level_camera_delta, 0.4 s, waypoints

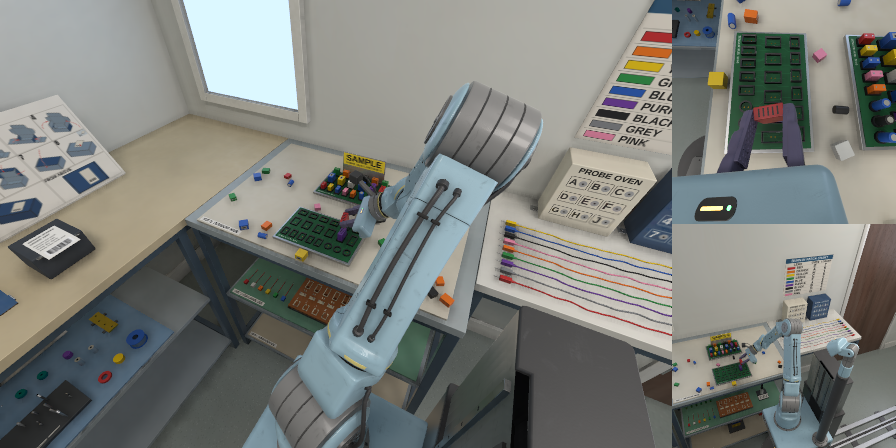R 35 519 597, -71 58 40, 33 -23 92, 31. Base. Head -63 43. Camera 626, 0 68 73, 100 0 0

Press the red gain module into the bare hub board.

R528534490480512517469
